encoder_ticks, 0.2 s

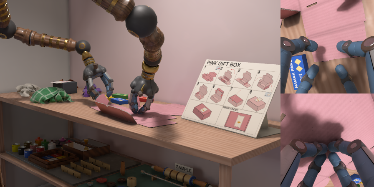R joints 35 57 -104 80 75 -55 -44, 664 -13 22, 0 40 -91, -1 91 40, 10, tips 0 -13 176, 17 0 179, 0 17 179, -17 0 179. L joints 75 55 -109 100 66 -56 58, 627 267 58, 23 -40 -89, -87 -49 0, 60, tips 0 39 178, 40 0 179, 0 -40 179, -40 0 179. Torso joints 495. Base. Camera -323 -1514 373, 55 82 -15, 83 -55 0
2447,2697,868,2959,2906,1425,1543,10,0,-13,176,17,0,179,0,17,179,-17,0,179,2899,2677,804,3181,2797,1410,2712,60,0,39,178,40,0,179,0,-40,179,-40,0,179,495,0,0,2048

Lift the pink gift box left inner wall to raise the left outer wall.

2438,2683,866,2934,2907,1437,1526,45,0,-47,189,19,-2,180,0,17,179,-17,0,179,2896,2669,790,3164,2778,1417,2725,60,0,40,178,40,0,178,0,-39,179,-40,0,179,495,0,0,2048
